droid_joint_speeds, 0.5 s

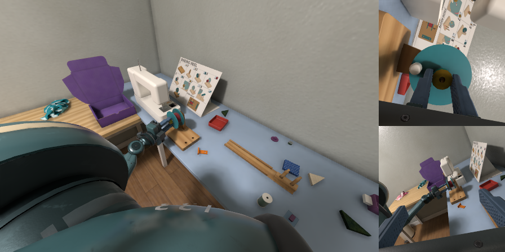R joints 6 44 28 118 -52 81 -28, 363 -256 354, 24 97 -7, 93 -25 -27, 110. L joints -18 12 25 111 89 -22 25, 462 394 108, 100 -4 1, 0 9 100, 28. Torso joints 383. Base. Head 32 43. Camera 100 45 536, 62 39 -68, 53 -85 0

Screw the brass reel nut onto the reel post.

[0.00, 0.00, 0.00, 0.00, 0.00, 0.00, 0.00, 0.00, 0.16, -0.29, 0.21, -0.13, 0.33, -0.32, -1.19, 0.61, 0.001, 0.000, 0.000, 0.000, 0.00, 0.00]
